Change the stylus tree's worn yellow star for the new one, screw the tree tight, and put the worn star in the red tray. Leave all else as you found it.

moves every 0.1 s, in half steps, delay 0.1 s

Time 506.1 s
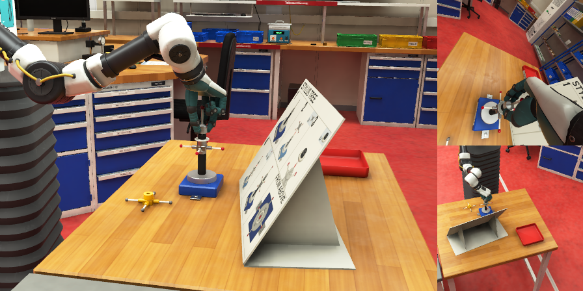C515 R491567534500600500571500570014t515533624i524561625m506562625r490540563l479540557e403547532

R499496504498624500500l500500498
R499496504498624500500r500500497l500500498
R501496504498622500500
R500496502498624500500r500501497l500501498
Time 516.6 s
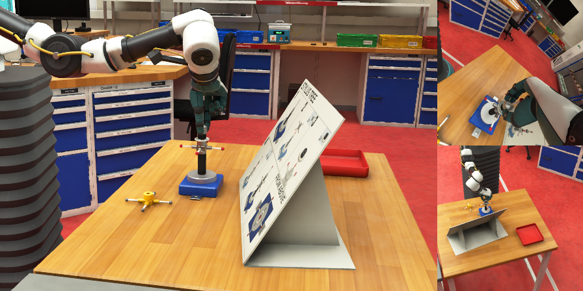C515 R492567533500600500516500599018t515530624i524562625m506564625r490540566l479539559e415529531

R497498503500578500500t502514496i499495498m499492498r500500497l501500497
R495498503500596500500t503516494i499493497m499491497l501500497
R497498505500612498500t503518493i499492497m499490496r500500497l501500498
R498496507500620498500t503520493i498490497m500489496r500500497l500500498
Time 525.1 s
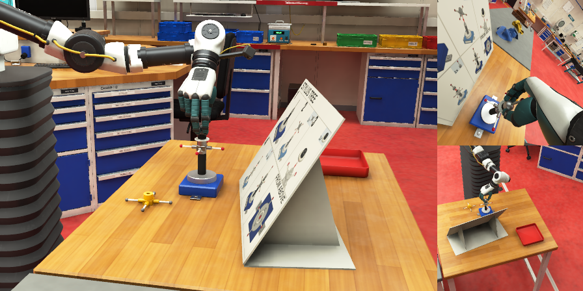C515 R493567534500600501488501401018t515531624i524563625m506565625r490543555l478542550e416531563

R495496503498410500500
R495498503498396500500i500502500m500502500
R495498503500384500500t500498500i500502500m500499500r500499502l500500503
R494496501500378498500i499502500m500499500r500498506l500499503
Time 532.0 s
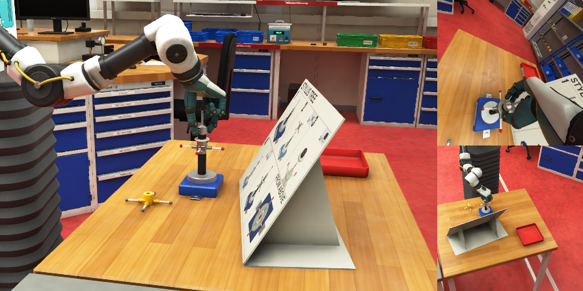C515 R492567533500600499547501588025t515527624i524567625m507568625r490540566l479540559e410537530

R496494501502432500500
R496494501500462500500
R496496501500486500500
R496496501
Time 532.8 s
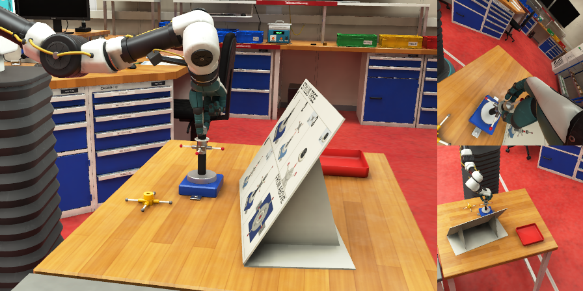C515 R492567533501600500511500599022t516529624i524565625m507565625r490541566l479540559e417526532

R497496503500508500500t499504500i500496500m499500500
R497496503500516500500t500502499i499499499m500498499
R497498503500538500500t501512496i499495498m500493497r500500498l500500499
R497498503500564500500t502521492i498491496m500488495r500500497l500500497
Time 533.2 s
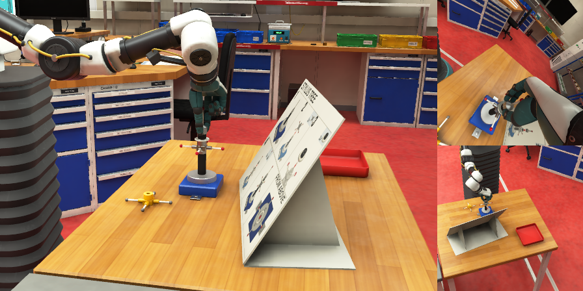C515 R492567533500600500518500598017t515531624i524562625m506564625r490541566l479540559e414531531

R497496503500586500500t502521492i498491497l501500497
R497496505500604500500t503521492i498491497m499488495r500500497
R497496505500616500500t503522492i498490497r500500497l501501498
R499496506500622500500t503523491m499487494l500500498
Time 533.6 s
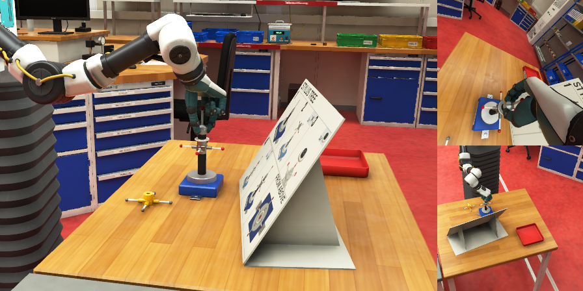C515 R491567534500600500577500564014t515533623i523561624m507563625r491540562l479540556e402547532

R499496504500622500500r499500497l500500498
R499496504498624500500i499489496l500500498
R501496504498624500500m499487495r500501497l500501498
R501496504499626502500
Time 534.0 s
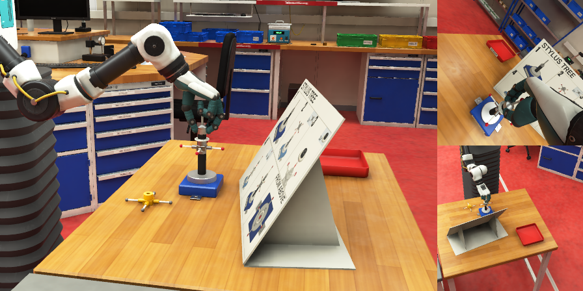C515 R492567534500600500600500499013t515533623i524561625m507563625r490540559l479540553e398554548

R501496504499626502500
R500496502499624502500i498490497r500501498l500501499
R500496502497624503500
R500496502499622502500
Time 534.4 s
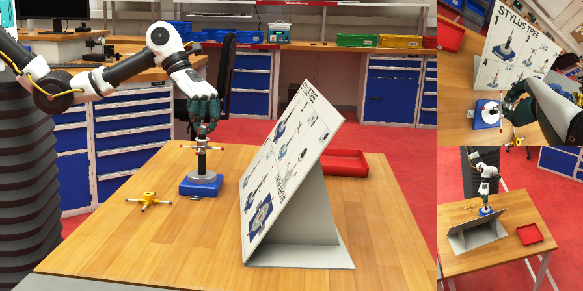C515 R492567534500600501559501419013t515533624i524560625m506562625r490542557l478542552e403548561

R499496502498618500500r499501499l500500499
R498496500498602500500
R498496500498584500500
R498496500500576500500
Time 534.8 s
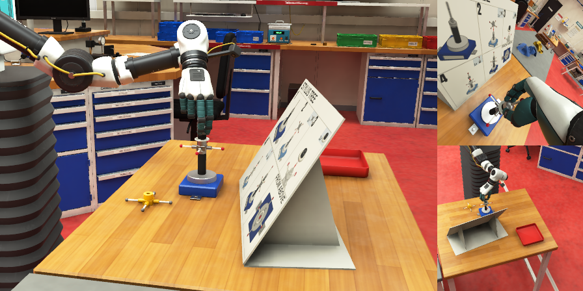C515 R493567534500600500494500400013t515533624i524560625m506562625r490543556l478542551e415533563

R496494501502556500500
R496494501502530500500
hold
R497496503500502500500
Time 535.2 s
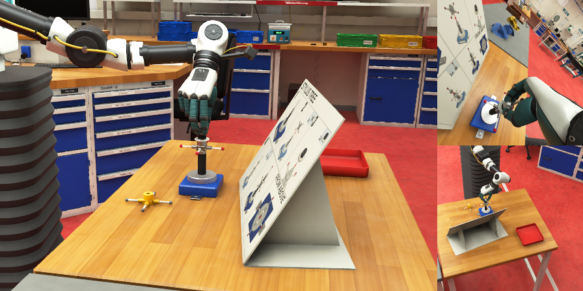C515 R493567534500600500469500405013t515533624i524560625m506562625r490543556l478542551e420523562

hold
hold
hold
R497496503500496500500t501516494i499493497m500491496
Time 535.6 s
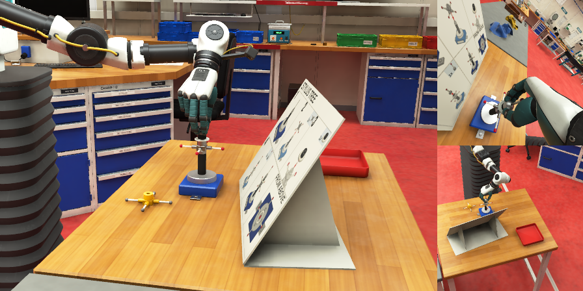C515 R493567534500600500468500405013t515533624i524560625m506562625r490543556l478542551e420522562

R497496503500490500500t500505499i500498499m500497499
R497496503500466500500t500499500i500501500m500501500
R497496505500442500500t500497500i500503500m500503500
R497496505500424500500t500496500i500504500m500504500
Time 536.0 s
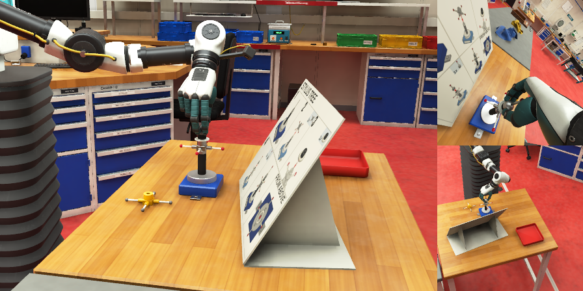C515 R493567534499600500494500400019t516530624i524563625m506565625r490543556l478542551e416530563

R495496503500410500500
R494496501500396500500
R494498501500384500500
R496496501500376498500
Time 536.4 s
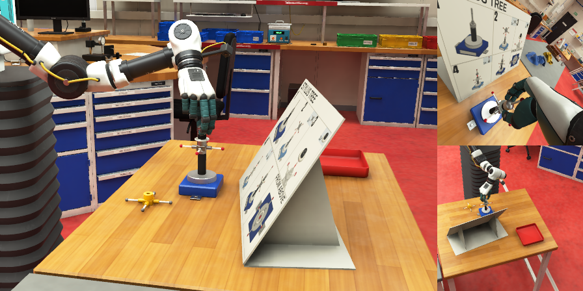C515 R492567534499600501551501414023t515528624i524565625m506567625r490543556l478542551e405546562

R496496501500376498500t500499500i500501500r500497503l500499501
R496496501500374498500r500498506l501498505
R496496501500374500500i500502501r500499505
R496496501500372500500r500500503l501498504
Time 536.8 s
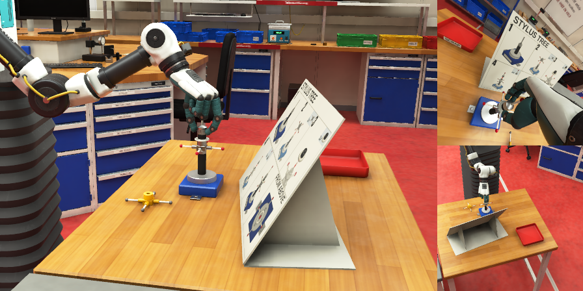C515 R492567534499600499598500479025t515527624i524566625m506567625r490540561l478540555e398554551

R496496501500374500500r500500502l500499504
R496496501502374500500r500500502l500500504
R496496499502374501500r500500502
R498494499502374501500r500500502
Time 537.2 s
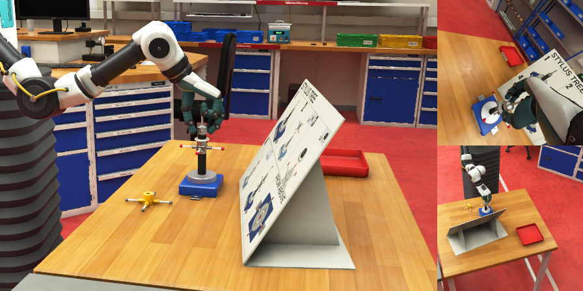C515 R491568534500600498575501567025t515527624i524567626m506567625r490540564l478539559e402548534

R498492499502386501500r500500502
R498494499502404501500r500500502
R498496500502416501500
R496494501502436500500
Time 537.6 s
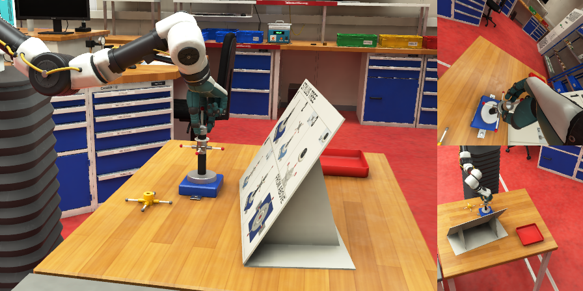C515 R492567533500600500520500598025t515527624i524567626m506567625r490540566l478539560e414532531

R497492503502464500500
hold
hold
hold
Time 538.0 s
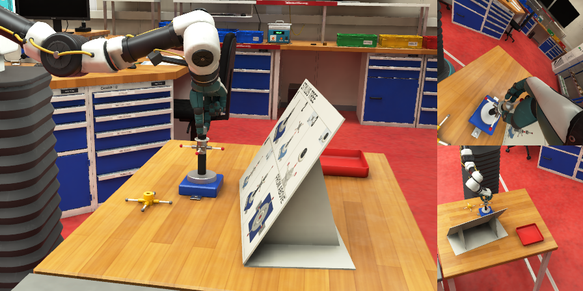C515 R492567533500600500511500599025t515527624i524567626m506567625r490540566l478539560e417526532

Rt500503501i500494500m500495500
R497496503500504500500
R497496503500508500500t500504500i500493499m500495500
R496498501498518500500t500505500m500499500
R496498501498542500500t500510497i499495498m500495498r500500499l501500499
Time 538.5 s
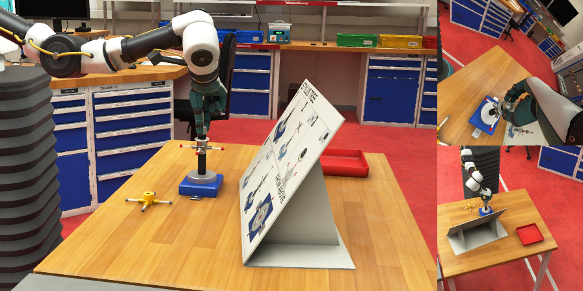C515 R492567533500600500516500599017t515530625i524561625m506563626r490540566l478539560e416528531

R497498503500568500500t501519494i498491497m499491496r500500497l501500497
R497498503500588498500t502518493i498491497m499490495
R497496505500604498500t503520493i498490497m499488495r500500497
R499496504500616500500t503521491i498489496m500487494r500500497l501500498
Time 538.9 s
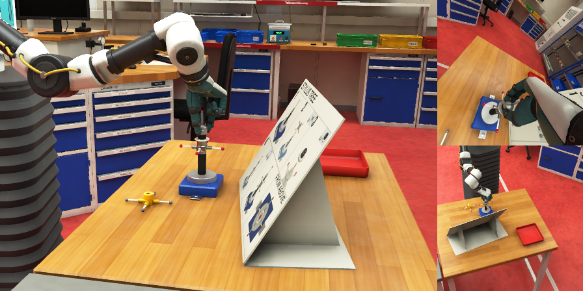C515 R491567534500600499564501577013t515533624i524560625m506563625r490540563l479539557e405544531

R499496504500622500500t503523491i497487496l501501498
R499496504500624500500m500487494r500500497l500501498
R499496504498624500500r500501497l500500498
R499496502498626500500i498488495l500500498
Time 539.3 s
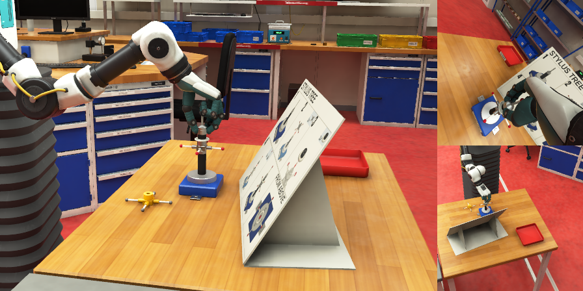C515 R492567534500600500599500517013t515533624i523560625m506563625r490540560l479540554e398554544

R499496502498624500500
R499496502498624500500r500501498l500501498
R499496502499624502500
R500496502499624502500
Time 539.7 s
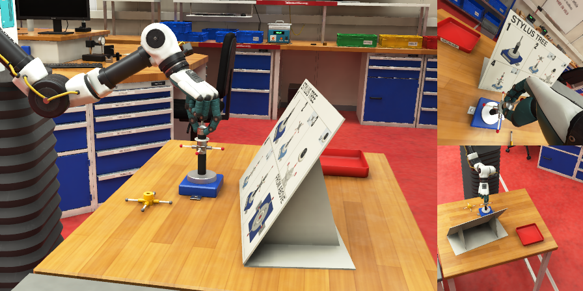C515 R492567534500600501572501431013t515533624i524560625m506563625r490542557l478541552e401551560

R498496500499622502500r500501499l500501499
R498496500499618502500
R498494500499600502500
R498494500499586502500
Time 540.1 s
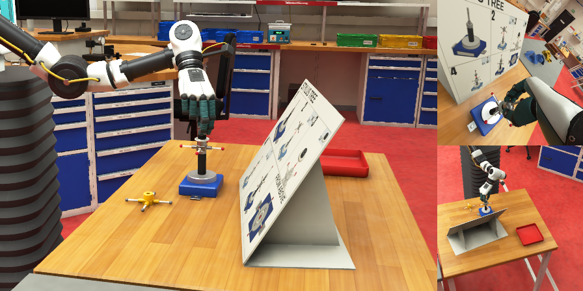C515 R493567534500600501513501401013t515533624i524559625m506562625r490542556l478542551e413536563

R496494501500574500500
R496494501500554500500t503519493i498491497m499489495r499501499
R496494501500528500500t503515495i499493498m499491497
Rt503516494m499491496
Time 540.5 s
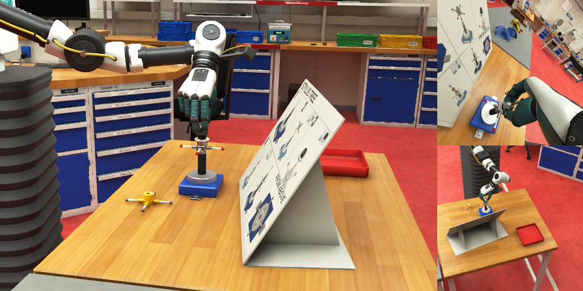C515 R493567534499600500469500405013t515533624i524560625m506562625r490543556l478542551e420522562

hold
Rt503518494i498491497m500490496
Rt502512496i499494498m500493497
R495494503500496500500t500503500i500499500m500498500
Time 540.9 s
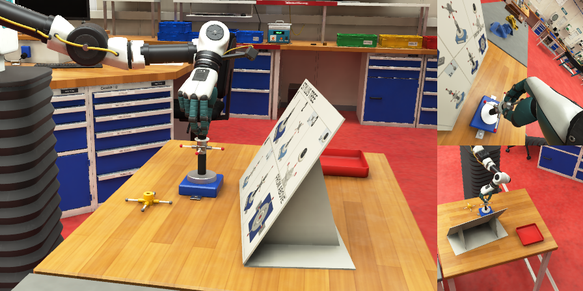C515 R493567534499600500469500405014t515532624i524560625m506562625r490543555l478542551e420522562

R497494503500486500500t500499500i500502500m500502500
R497496505502462500500t500497500i500504500m500504500
R497496505500438500500t500496500i500504500m500505500
R495498503500420498500t500497500i500503500
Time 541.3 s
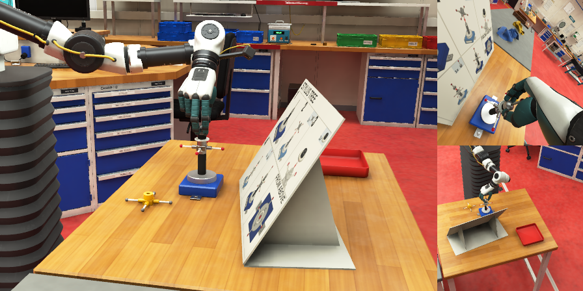C515 R493567534499600501490501401021t515529624i524564625m506566625r489543555l478542551e416531563

R495498503500404498500m500501500
R494498501500392500500t500499500i500502500r500498502l500499502
R496496501500384500500t500499500r500499503l500499503
R496496501500384500500r500498507l501498506
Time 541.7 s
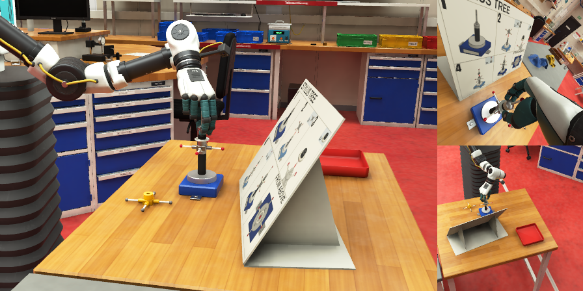C515 R492567534499600501563501422025t515527624i524566625m506567625r490542558l478541553e404547562

R496496501500384498500t500499500i499501500l501499504
R496496501500384498500r500499503l500500503
R496496501500382498500r500500502l500500502
R496496501500380500500r500500502
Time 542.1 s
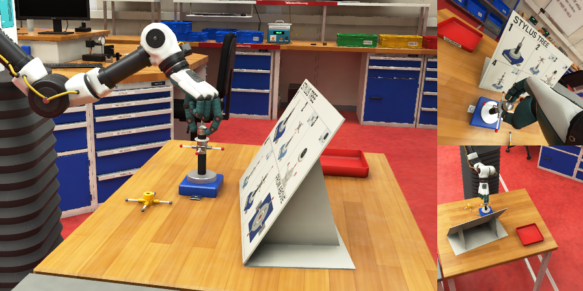C515 R492567534500600499599500488026t515527624i523567625m506567625r490541563l478540558e398554551

R494496501500382500500
R496494501502382500500r500500502l501500501
R496496501502382501500
R498496499502384501500
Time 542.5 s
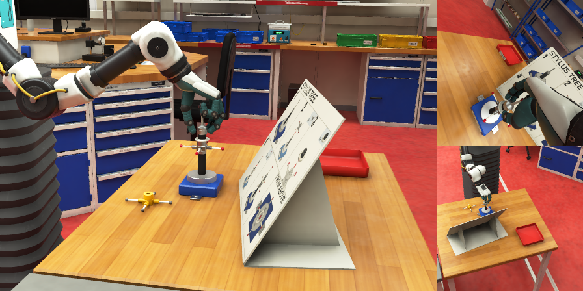C515 R491567534500600498584501554026t515527624i523567625m506567625r490540565l479540559e401549534

R498496499502388501500r500500501l500499501
R498494500502396501500
R497492503502432500500
R497492503502468500500
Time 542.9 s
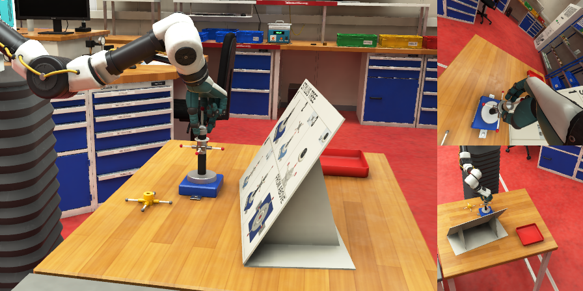C515 R492567534501600500533500594026t515527624i523567625m506567625r490540566l478539560e412535530

R494496501
hold
hold
hold
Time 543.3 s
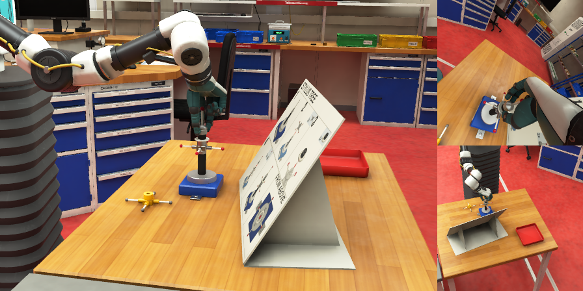C515 R491567533500600500532500595026t515527624i523567625m506567625r490540566l478539560e412534530

hold
R500498502
hold
hold
hold
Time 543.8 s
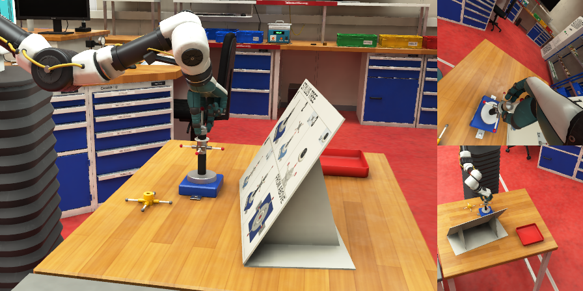C515 R492567533500600500532500595026t515527624i523567625m506567625r490540566l478539560e412534530

R497498503500502500500t500504500i500495500m501495500
R497498503500504500500
R497498503500508500500t500504500i500495500m500495500
R498496500500518500500t500504500i500496500m500499500
R498496500498548500500t500501500
